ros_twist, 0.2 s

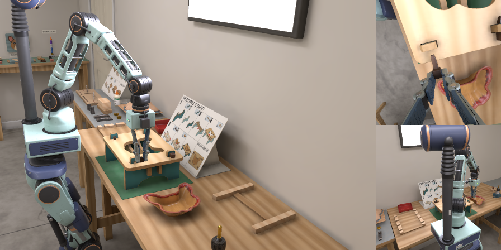R 279 -398 172, -1 -6 -100, 100 5 -1, 17. Base. Camera -117 -1569 768, 42 84 -35, 90 -44 4

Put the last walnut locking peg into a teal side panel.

twist: {linear: {x: -0.023, y: -0.006, z: -0.095}, angular: {x: 0.01, y: 0.00, z: -0.04}}
gripper: {position: 0.000}
cmd_vel: {linear: {x: 0.000, y: 0.000}, angular: {z: 0.00}}
